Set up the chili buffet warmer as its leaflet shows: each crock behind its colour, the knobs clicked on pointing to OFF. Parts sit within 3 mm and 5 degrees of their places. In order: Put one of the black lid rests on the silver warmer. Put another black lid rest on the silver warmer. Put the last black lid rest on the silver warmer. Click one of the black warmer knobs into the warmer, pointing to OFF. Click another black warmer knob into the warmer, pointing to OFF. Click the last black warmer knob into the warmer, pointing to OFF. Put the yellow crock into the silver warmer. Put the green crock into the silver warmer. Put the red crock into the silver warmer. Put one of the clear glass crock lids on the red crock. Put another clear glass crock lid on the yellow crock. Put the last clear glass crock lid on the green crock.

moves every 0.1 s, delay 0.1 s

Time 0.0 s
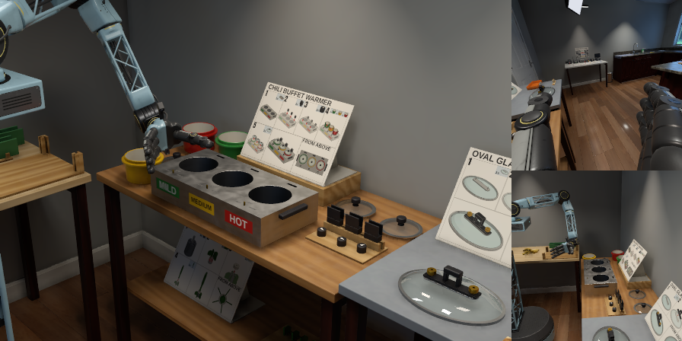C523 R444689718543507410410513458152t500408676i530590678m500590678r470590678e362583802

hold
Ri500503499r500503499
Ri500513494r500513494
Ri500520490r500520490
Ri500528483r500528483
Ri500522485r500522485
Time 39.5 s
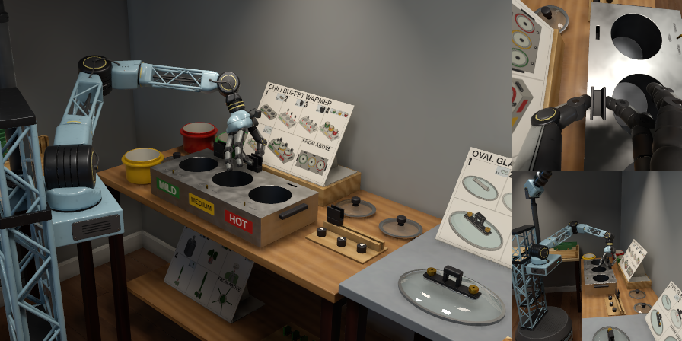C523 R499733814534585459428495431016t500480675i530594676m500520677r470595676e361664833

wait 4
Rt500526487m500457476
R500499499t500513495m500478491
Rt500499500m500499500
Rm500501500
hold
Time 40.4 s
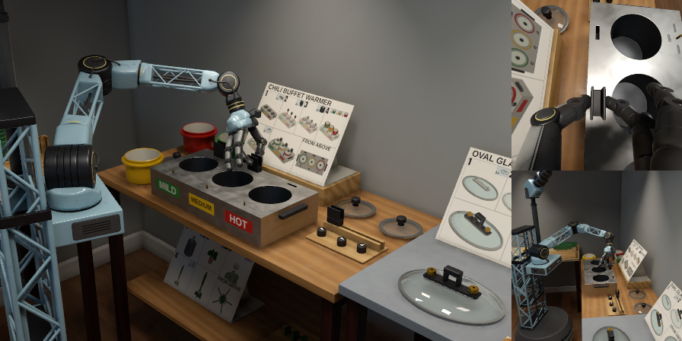C523 R499732814534585459428495431018t500479675i530594676m500521677r470595676e361664833

Rt500500499
Rt500498500i500504498m500501500r500504498
Rt500494500i500507497m500505500r500507497
R500496500t500488501i500515492m500510500r500517490
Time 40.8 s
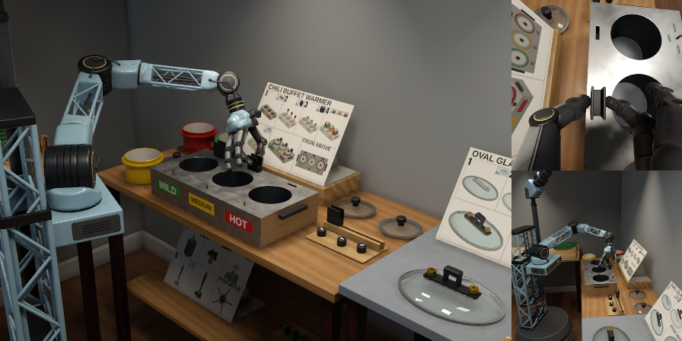C523 R499732814534585459428495431022t500477675i530595676m500523677r470596676e361664833

R500490500t500490501i500521488r500519488
R501479499i500516490m500505501r500518488
R503469497i500512492r500514490
R512469488501500501500t500499500i500509493
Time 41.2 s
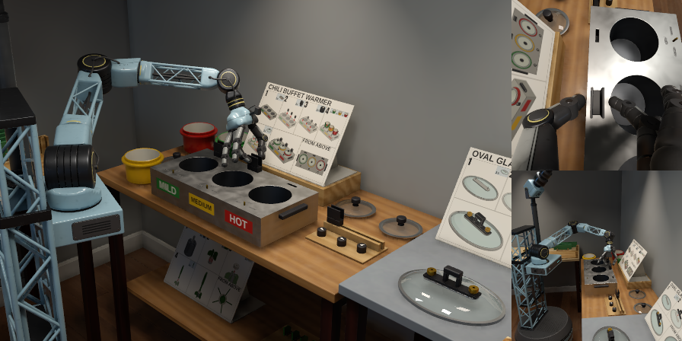C523 R499729814534585459428495431041t500467676i530615665m500532678r470615664e360662832

R524479476502500502500i500507494r500505496
R536493465503500503500e540483493
R539503461504501504500i500502498e546487492
R539508461504501503500e548489491
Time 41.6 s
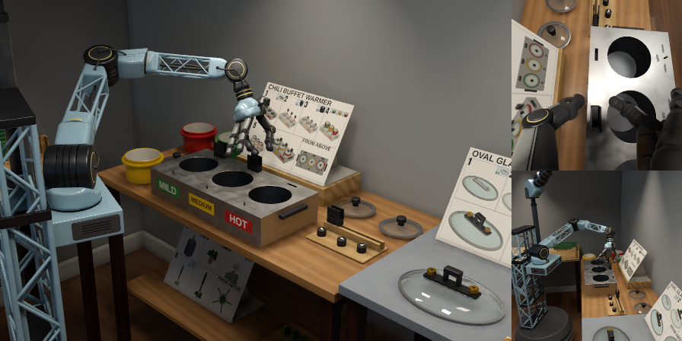C523 R507720806531586461428495431042t500466676i530623658m500532678r470625657e370654829

R539509461504500503500e548489489
R539509461504500503500
R539510461504500503500
R539509461504500502500
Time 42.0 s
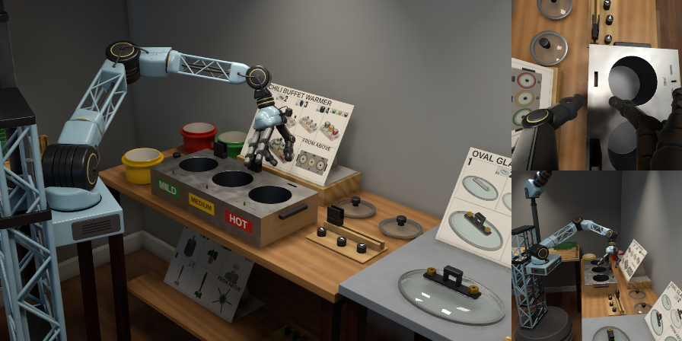C523 R523723790526590465428495431042t500466676i530624657m500532678r470625657e390650825

R539509461504500502500
R539509462504500503500e551498478
R539509461504500503500e551501477
R539510462504500503500e550502475
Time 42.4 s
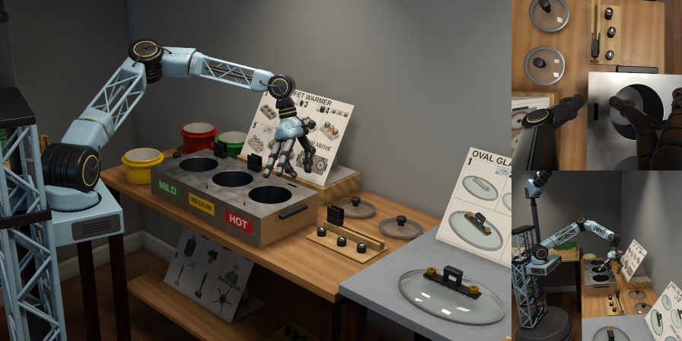C523 R539727775522593470428495431042t500466676i530624657m500532678r470625657e411647817

R539508461504500502500e550501472
R537511464504500502500e546504472
R532513469503500502500
R523514478503500501500
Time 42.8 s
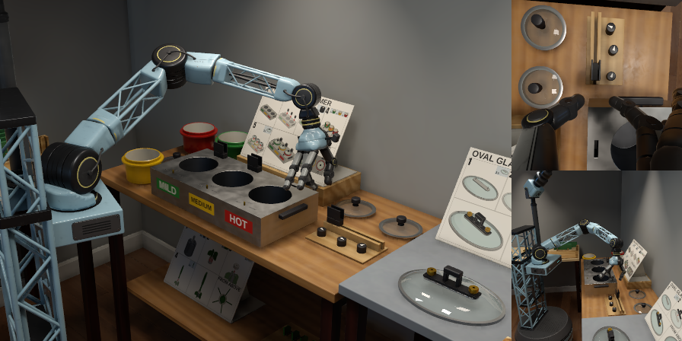C523 R554732760517595474428495431042t500466676i530624657m500532678r470625657e432649806

R513514487
R505510494
R501505499
hold
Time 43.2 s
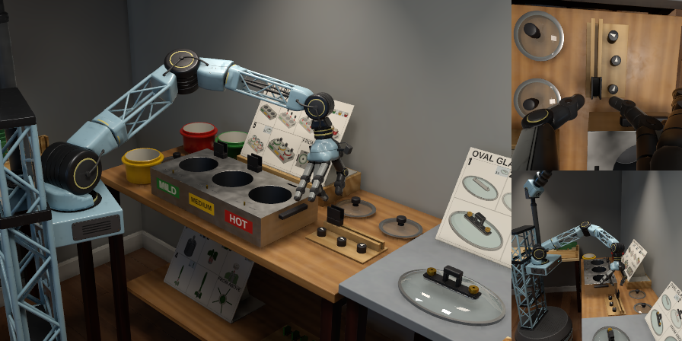C523 R561737753516596477428495431042t500466676i530624657m500532678r470625657e440651801

hold
R504508494t500501500m500497500
R509517489500499501500t500502500m500496499
R510523488t500509498i500496504m500485496r500498502
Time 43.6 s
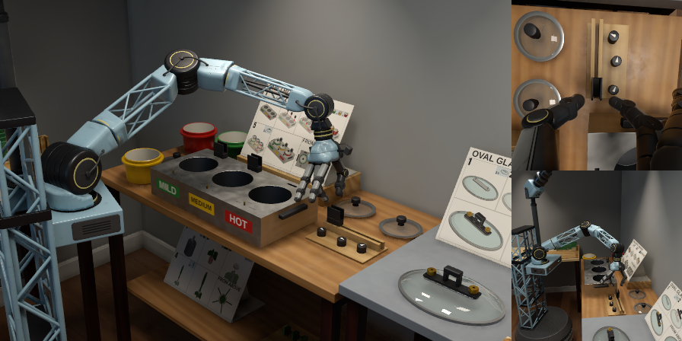C523 R561738753516596477428496431042t500466676i530624657m500532678r470625657e441652800

R506521493t500502500i500501500m500498500r500500499
R502518498500500499500t500505499i500499501m500492498r500499501e504511502
R500517499t500499501i500501499m500506502r500502498e502511504
R500515500t500499501i500502498m500504501
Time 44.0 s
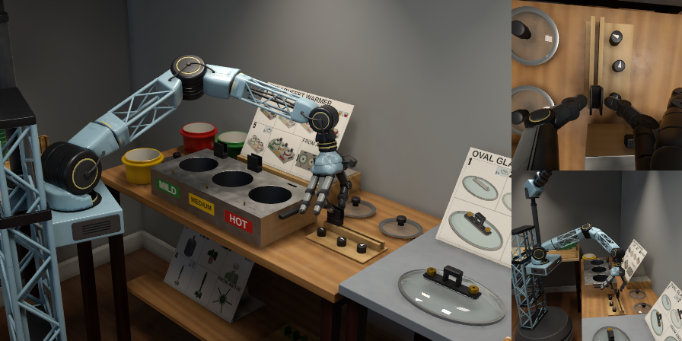C523 R564747749516596477428495431029t500471675i530624658m500524677r470622660e445656799

R500510500r500503497
R500504500
hold
R500500500r500503497
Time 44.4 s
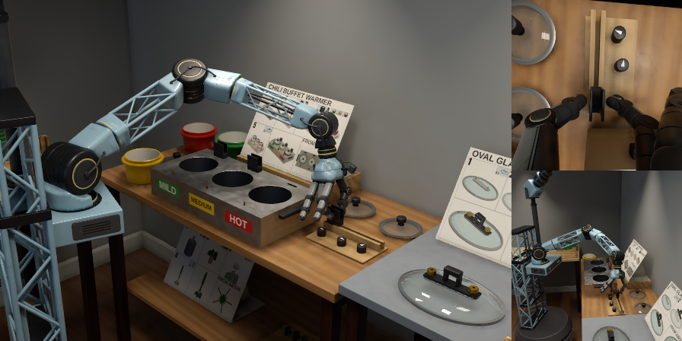C523 R564752749516596477428495431034t500470676i530623659m500527678r470622659e446659799

R500500500
hold
Rr500504496
Rt500502500i500502498m500499500r500503497
Rt500505500m500495500
Rt500505500
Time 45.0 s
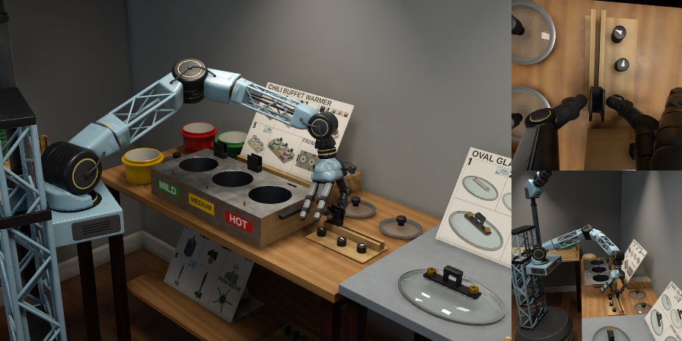C523 R564752749516596477428495431033t500471676i530623659m500527678r470622660e446658799

Rt500505500m500495500r500503497
Rt500505500m500495500
Rt500505500m500495500
Rt500502500m500495500
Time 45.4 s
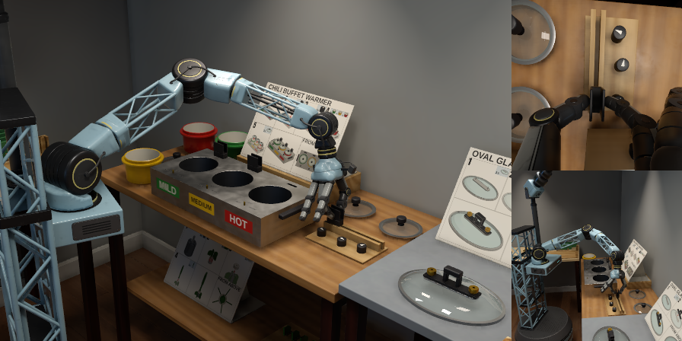C523 R564752749516596477428495431021t500476676i530622659m500521678r470621661e446658799

Rt500511496i500501499m500484494r500502498
Rt500522490i500497502m500467483r500499501
Rt500531484i500494505m500456473r500495504
Ri500492506r500493505
Rt500531485i500494504m500456474r500492506
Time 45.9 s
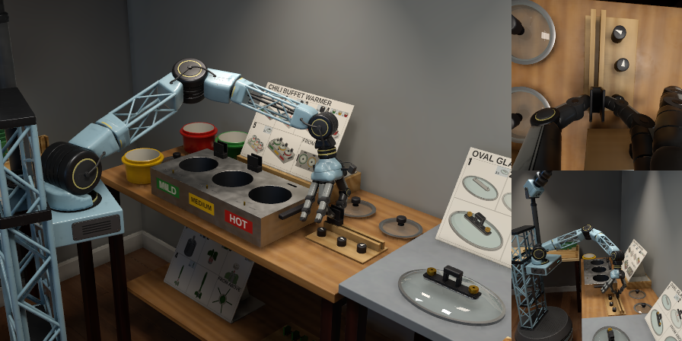C523 R564752749516596477428495431017t500479675i530615665m500519677r470617664e446659799

Ri500496503r500492505
Rt500530486i500499501r500492505
hold
Rr500493504
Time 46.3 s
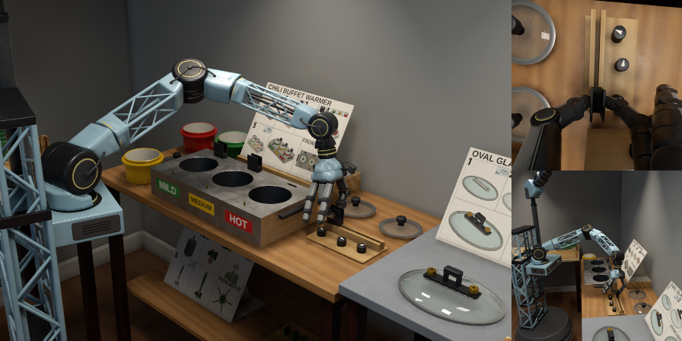C523 R564752749516596477428495431016t500479675i530608670m500519677r470607670e446658799

R500496500r500493504
R500489500
R499478501
R498467502i500499500r500497501
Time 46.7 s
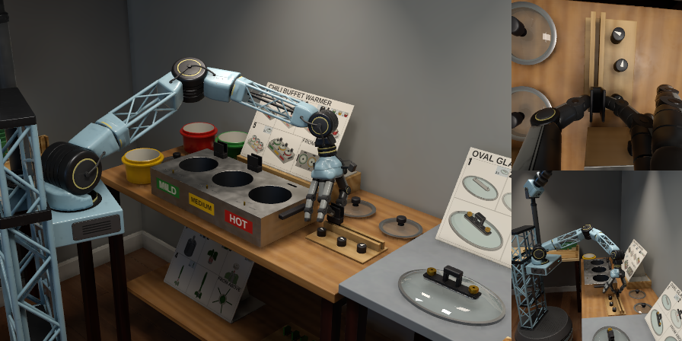C523 R564749749516596477428495431016t500479675i530608670m500519677r470600674e446658799

R493459506
R486456513e481480506
R479456521i500495503r500497501
R474459526i500493504
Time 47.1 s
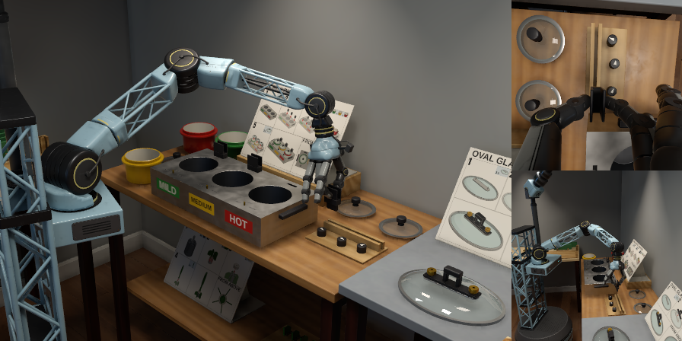C523 R560732753516596477428496431016t500479675i530607670m500519677r470597675e440650800

R469467529500499501500
R465479534e462486518
R462489538e459492521
R461495540i500498501e458495521
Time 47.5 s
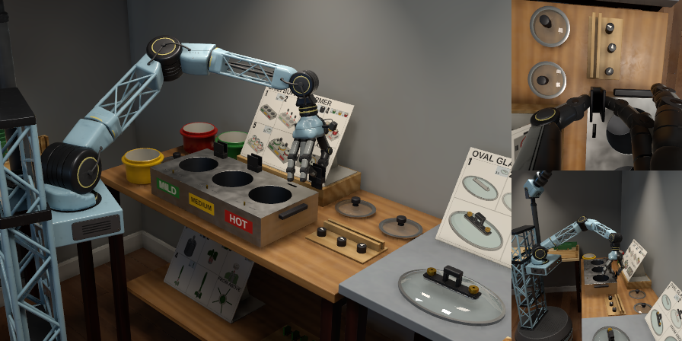C523 R548721765517596478429496430016t500479675i530600674m500519677r470595676e426641805

R463499536e461496518
R467504532e467499516
R476508524500499501500e476501512
R486510514
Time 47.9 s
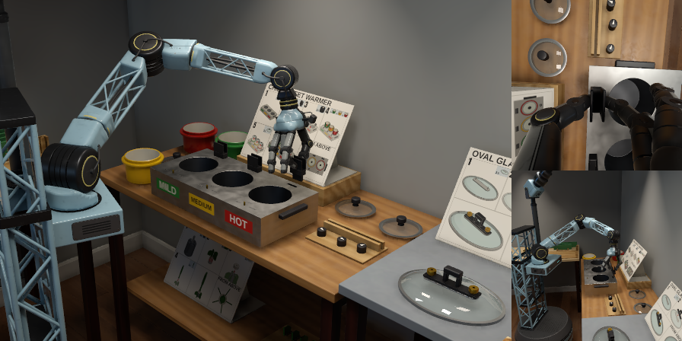C523 R534721780517596477429496430016t500479675i530599675m500519677r470595676e410640813

R493510506
hold
hold
hold
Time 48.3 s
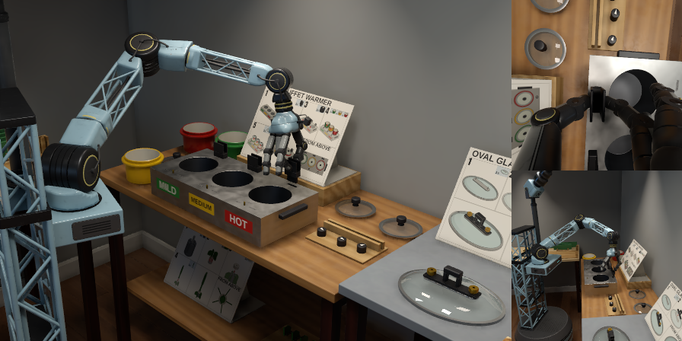C523 R531724782516596477430495429016t500479675i530599675m500519677r470595676e406640815

hold
hold
R501501499499501500500
R502502498
R502502498499501501500
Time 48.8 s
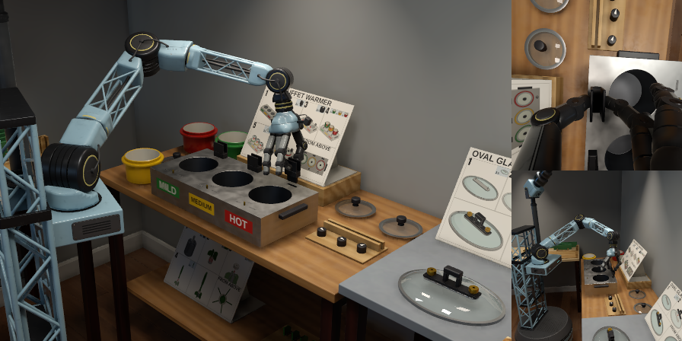C523 R531724782516596477429495429016t500479675i530599675m500519677r470595676e406641816

R501502499499501501500
R500503500
R499505500
R499506499
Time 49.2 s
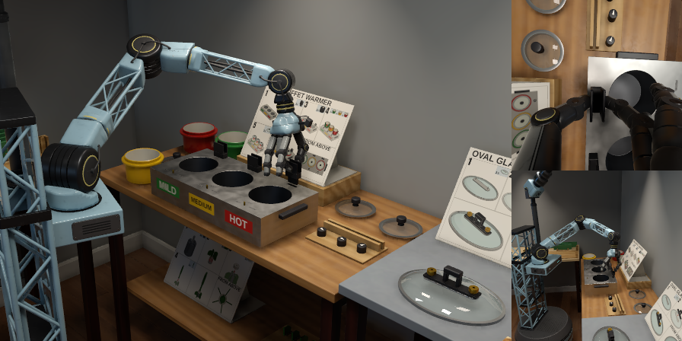C523 R531725782515596476428493431016t500479675i530599675m500519677r470595676e408642816

R500506499
R500506500
R500500500
hold
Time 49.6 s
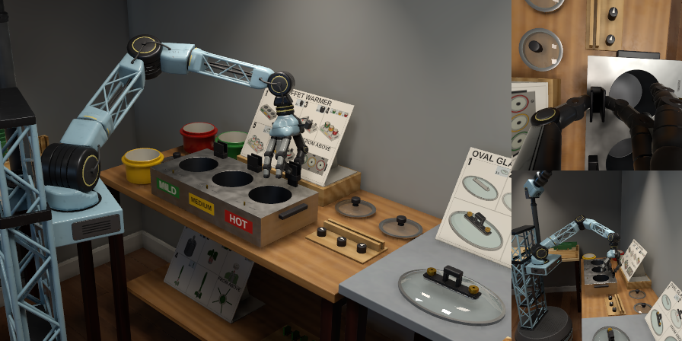C523 R531727782515596475428494431016t500479675i530599675m500519677r470595676e408643816

hold
hold
hold
hold
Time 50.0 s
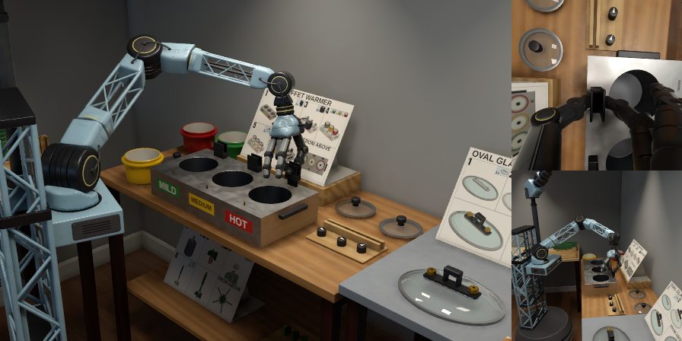C523 R531727781515596476428493431016t500479675i530599675m500519677r470595676e408643816

hold
R500502500
R500504500
R500506500
R500506500500500499500
R500506500
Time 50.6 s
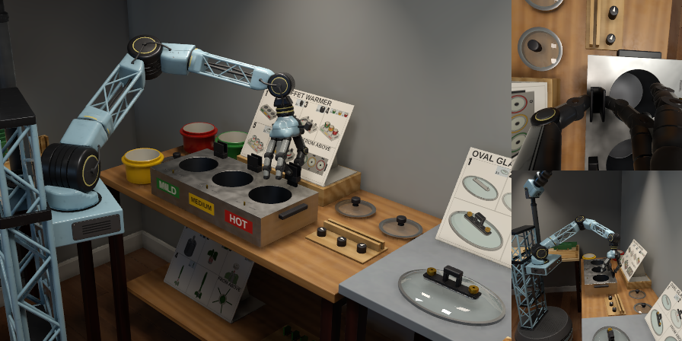C523 R531728782515596476428493431016t500479675i530599675m500519677r470595676e408643816

R500506500
R501506499
R501506499
R500506500
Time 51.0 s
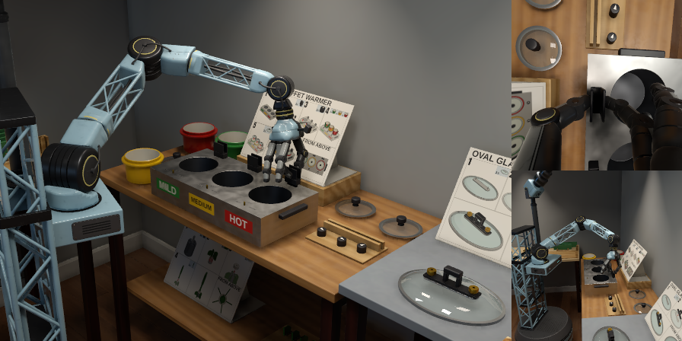C523 R531731782516596476428494431016t500479675i530599675m500519677r470595676e408644817

R500506500
hold
hold
Rt500529486i500499500m500455473
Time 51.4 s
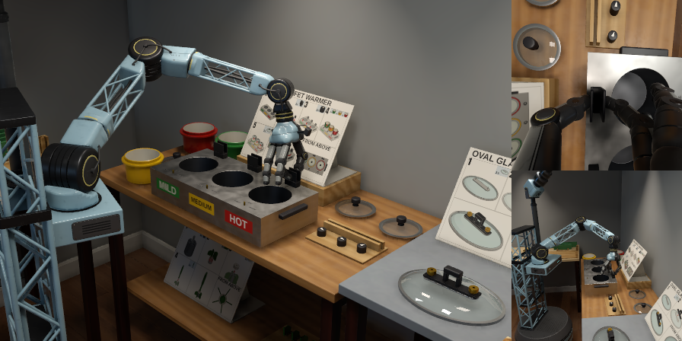C523 R531733782516596476428494431016t500479675i530599675m500519677r470595676e408645817

hold
Rt500525489i500499500m500460479
Rt500511496m500482493
R501499499t500499500i500501500m500499500
Rm500501500
hold
Rt500500499
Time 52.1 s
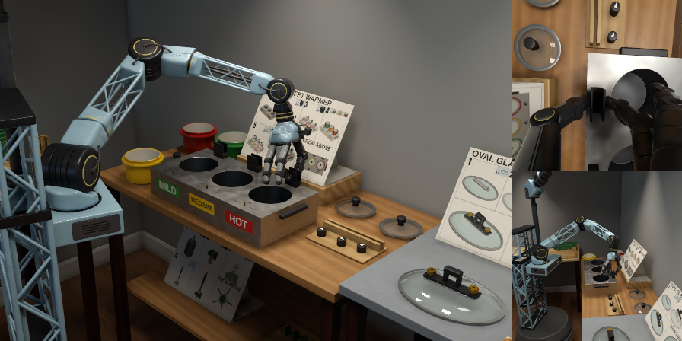C523 R531732782516596476428494431020t500477675i530599675m500521678r470595676e408645817

Rt500498500m500501500
Rt500494500i500506497m500506500r500507497
Rt500488501i500515491m500511500r500516491
Rt500497501i500519487m500502500r500517490
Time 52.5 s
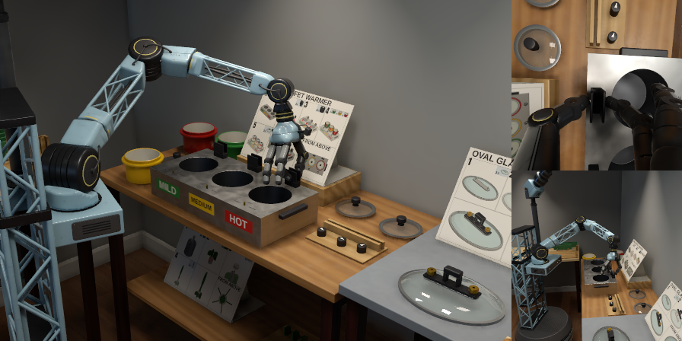C523 R531732781516596476428494431027t500474675i530602674m500525678r470599675e408645817

R500494500t500497500i500517488m500502500r500516490
R500487500t500497500i500512491m500502500r500513490
R501474498500499500500t500496500i500507494m500504500r500511491
R503465495500498500500i500504497r500508494e498487493
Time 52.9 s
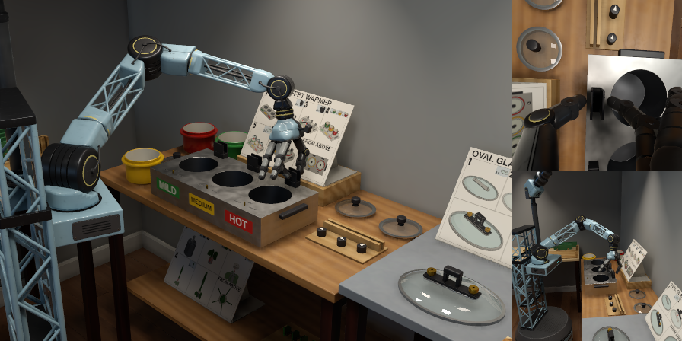C523 R531729781516596476428494430037t500468676i530621660m500529678r470618662e408644817

R511471483499492499500m500502500
R520486469497486497500
R525504458497482496500
R526513456497481495500i500502498
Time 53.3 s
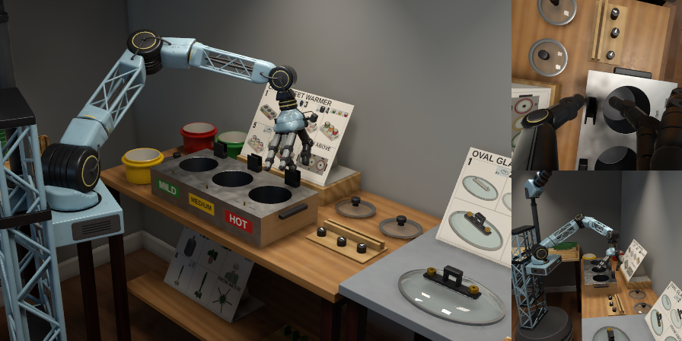C523 R537720773521595476438494421042t500466676i530623658m500532678r470624657e409638813

R526519456497481494500i500502498e520487482
R527521457497481494500r500500499e522487479
R526522456498481494500e526483472
R526521455499481494500i500503497r500501499
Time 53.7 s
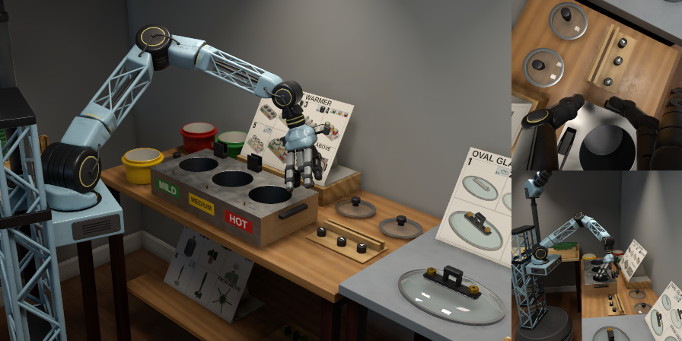C523 R548727756533592480462494408042t500466676i530623659m500532678r470623658e418632805

R525519457499482493500
R524519460499483494500
R522518463499484494500e530483457
R521516464500485494500e530491461
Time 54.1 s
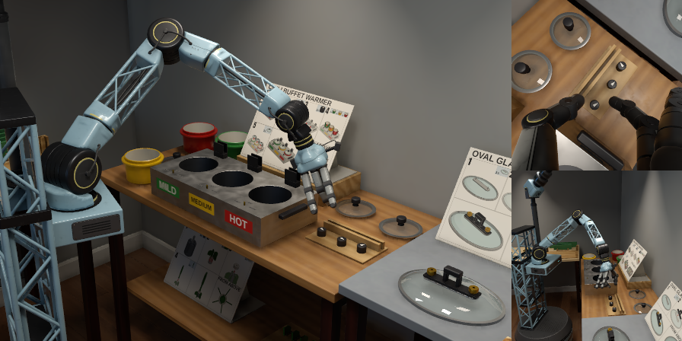C523 R559735739544589488485494401042t500466676i530622659m500532678r470625657e430624788

R520516465500485495500e529496463
R520516466501486495500e530496458
R521516466501486495500e531495453
R520516467501486495500e530497451
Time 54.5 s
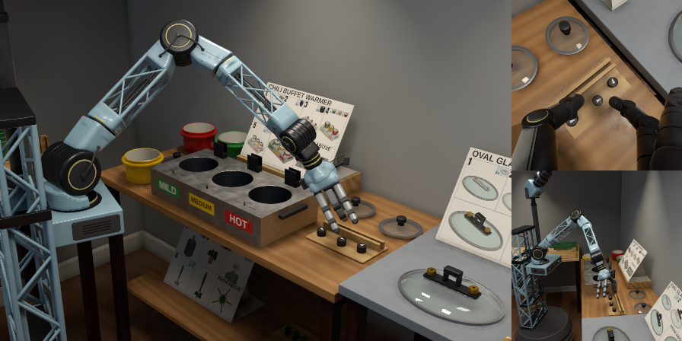C523 R567742726551586498505495400042t500466676i530622659m500532678r470625657e442622773

R519519469501486496500e530503454
R516521473502488496500e528508461
R511520481502492497500e521509474
R506515490501496498500e513508486
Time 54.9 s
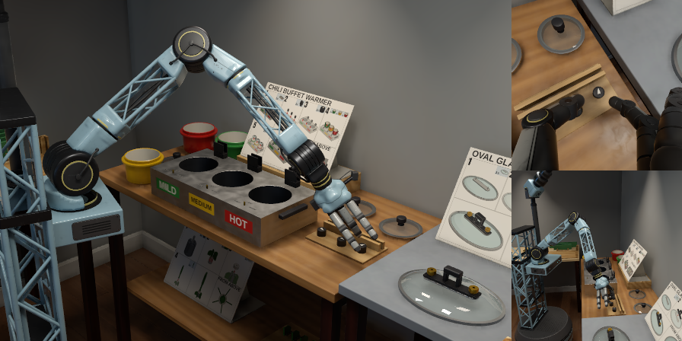C523 R575749714554584509523495403042t500466676i530622659m500532678r470625657e454623756

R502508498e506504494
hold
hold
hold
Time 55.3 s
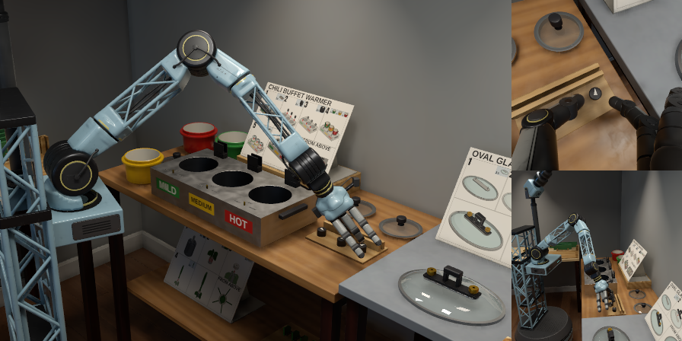C523 R576752713555583510525495403042t500466676i530622659m500532678r470625657e457625752

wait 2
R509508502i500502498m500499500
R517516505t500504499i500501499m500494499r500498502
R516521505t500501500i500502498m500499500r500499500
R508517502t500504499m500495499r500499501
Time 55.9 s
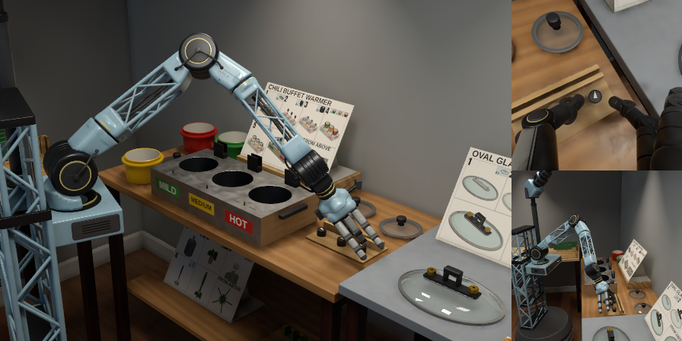C523 R579756714555583510525495403041t500467676i530622660m500531678r470625657e460628752

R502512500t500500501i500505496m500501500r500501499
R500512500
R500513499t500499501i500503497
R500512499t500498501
